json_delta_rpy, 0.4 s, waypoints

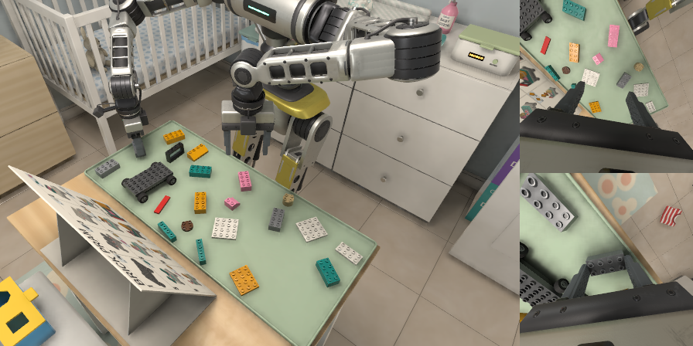R 433 -198 36, 0 0 -100, -37 -93 0, 63. L 351 209 233, 0 -1 -100, -74 67 0, 75. Base. Camera 789 657 787, -52 -48 -71, -71 71 4

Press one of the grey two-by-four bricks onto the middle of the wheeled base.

{"right": {"position": {"x": 21.6, "y": 53.0, "z": 40.6}, "rotation": {"roll": 0.1, "pitch": -0.1, "yaw": 9.4}, "grip": 0.48}, "left": {"position": {"x": -0.1, "y": 0.1, "z": 0.0}}, "base": {"forward": 0.0, "left": 0.1, "turn_left": 0.0}}
